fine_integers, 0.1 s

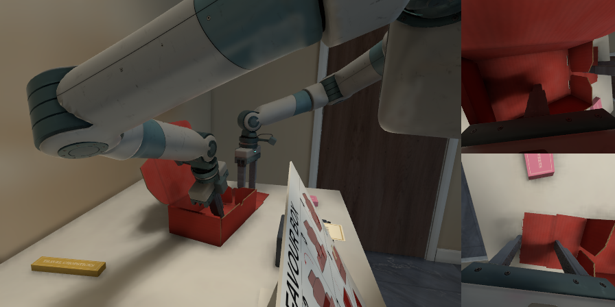R 571 -281 14, -1 3 -100, -15 99 3, 86. L 519 -49 15, 7 -43 -90, 13 -89 44, 0. Base. Camera 55 575 393, 55 -80 -23, -82 -57 2
57141,-28117,1389,2345,-31251,-418,8644,51909,-4938,1524,26836,1988,483,0,0,0,0

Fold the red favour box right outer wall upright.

57381,-27531,2554,2327,-29673,-479,8504,51912,-4941,-457,26956,2014,468,0,3,5,4
